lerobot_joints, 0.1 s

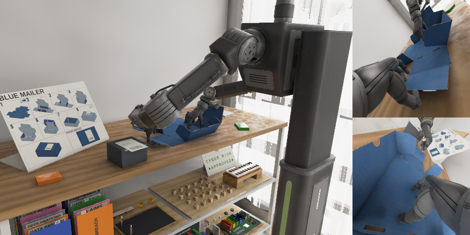R joints 50 26 -73 69 87 -48 -52, 519 -47 13, 0 0 -100, 18 98 0, 47, tips 12 -2 104, 12 79 105, 5 37 63, -8 34 56, -18 33 50. L joints 17 52 -40 88 99 -34 -60, 491 242 32, 18 -22 -96, -58 76 -28, 29, tips 13 -10 91, 13 -67 91, 5 -37 62, -8 -34 56, -18 -33 50. Torso joints 798. Base. Camera -534 965 487, 74 -62 -27, -64 -77 2
{"right_j1.pos": 49.6, "right_j2.pos": 25.8, "right_j3.pos": -73.5, "right_j4.pos": 69.4, "right_j5.pos": 86.7, "right_j6.pos": -47.9, "right_j7.pos": -52.1, "right_grip.pos": 58, "right_thumb_x.pos": 12.3, "right_thumb_y.pos": -1.5, "right_thumb_z.pos": 103.7, "right_index_x.pos": 11.9, "right_index_y.pos": 79.0, "right_index_z.pos": 104.7, "right_middle_x.pos": 4.8, "right_middle_y.pos": 36.6, "right_middle_z.pos": 62.6, "right_ring_x.pos": -8.4, "right_ring_y.pos": 33.5, "right_ring_z.pos": 56.0, "right_little_x.pos": -17.9, "right_little_y.pos": 32.7, "right_little_z.pos": 49.8, "left_j1.pos": 17.2, "left_j2.pos": 52.2, "left_j3.pos": -39.5, "left_j4.pos": 88.1, "left_j5.pos": 98.7, "left_j6.pos": -33.7, "left_j7.pos": -60.0, "left_grip.pos": 36, "left_thumb_x.pos": 12.7, "left_thumb_y.pos": -10.4, "left_thumb_z.pos": 90.8, "left_index_x.pos": 13.1, "left_index_y.pos": -67.4, "left_index_z.pos": 91.1, "left_middle_x.pos": 5.2, "left_middle_y.pos": -36.8, "left_middle_z.pos": 62.4, "left_ring_x.pos": -8.2, "left_ring_y.pos": -33.7, "left_ring_z.pos": 55.5, "left_little_x.pos": -18.0, "left_little_y.pos": -32.8, "left_little_z.pos": 50.2, "t1.pos": 797.5, "forward.pos": 0.0, "left.pos": 0.0, "turn_left.pos": 0.0}

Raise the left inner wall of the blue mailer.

{"right_j1.pos": 48.8, "right_j2.pos": 24.6, "right_j3.pos": -73.5, "right_j4.pos": 66.7, "right_j5.pos": 87.4, "right_j6.pos": -47.6, "right_j7.pos": -54.3, "right_grip.pos": 40, "right_thumb_x.pos": 12.0, "right_thumb_y.pos": 9.2, "right_thumb_z.pos": 103.8, "right_index_x.pos": 14.0, "right_index_y.pos": 74.4, "right_index_z.pos": 105.6, "right_middle_x.pos": 4.8, "right_middle_y.pos": 36.7, "right_middle_z.pos": 62.6, "right_ring_x.pos": -8.4, "right_ring_y.pos": 33.5, "right_ring_z.pos": 56.2, "right_little_x.pos": -17.5, "right_little_y.pos": 32.5, "right_little_z.pos": 50.3, "left_j1.pos": 20.3, "left_j2.pos": 52.8, "left_j3.pos": -41.4, "left_j4.pos": 90.5, "left_j5.pos": 97.3, "left_j6.pos": -36.0, "left_j7.pos": -56.4, "left_grip.pos": 27, "left_thumb_x.pos": 17.3, "left_thumb_y.pos": -16.6, "left_thumb_z.pos": 87.6, "left_index_x.pos": 12.4, "left_index_y.pos": -67.8, "left_index_z.pos": 91.1, "left_middle_x.pos": 4.6, "left_middle_y.pos": -36.8, "left_middle_z.pos": 62.2, "left_ring_x.pos": -8.3, "left_ring_y.pos": -33.7, "left_ring_z.pos": 55.6, "left_little_x.pos": -17.7, "left_little_y.pos": -32.2, "left_little_z.pos": 49.8, "t1.pos": 796.1, "forward.pos": 0.0, "left.pos": -0.1, "turn_left.pos": 0.0}
